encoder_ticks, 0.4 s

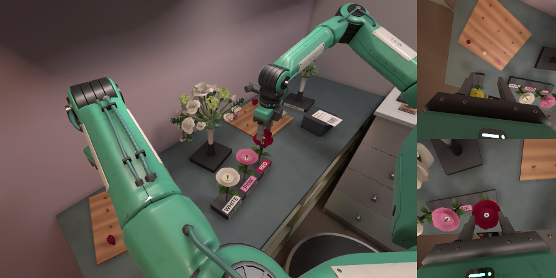R joints 116 24 -111 105 -69 75 -100, 531 -51 189, 0 0 -100, -10 -100 0, 52. L joints 112 43 -103 66 104 -97 19, 708 386 284, 1 -1 -100, -7 -100 1, 53. Torso joints 510. Base. Camera 349 553 687, 44 -62 -65, -83 -56 -3
3367,2317,785,3241,1260,2899,906,52,3321,2537,872,2804,3231,942,2259,53,510,0,0,2048

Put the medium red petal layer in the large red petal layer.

3358,2316,780,3243,1251,2892,909,49,3321,2537,872,2804,3231,943,2259,53,510,0,0,2048
